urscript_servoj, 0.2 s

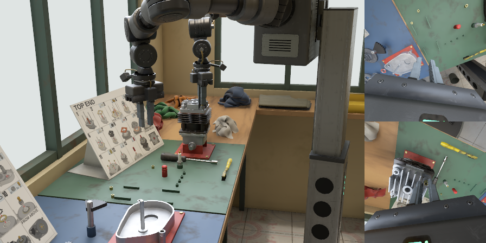R joints 90 -6 -108 106 -72 -5 156, 381 19 1038, 0 0 -100, -70 71 0, 16. L joints 107 69 -126 120 -70 -4 -69, 385 455 1066, 0 0 -100, -46 -89 0, 20. Torso joints 919. Base. Camera -261 1545 1435, 42 -87 -28, -90 -43 -1
servoj([1.5751, -0.0975, -1.8908, 1.8555, -1.2609, -0.0827, 2.7300]) # right
rq_move(219) # right
servoj([1.8713, 1.2096, -2.1953, 2.0963, -1.2214, -0.0758, -1.2124]) # left
rq_move(208) # left
set_torso([0.919])
set_base([0.000, 0.000, 0.0000])

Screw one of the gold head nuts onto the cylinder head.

servoj([1.6056, -0.1091, -1.9233, 1.8621, -1.2194, -0.0650, 2.2584]) # right
servoj([1.8753, 1.2096, -2.1942, 2.0979, -1.2255, -0.0728, -1.2106]) # left
set_torso([0.918])
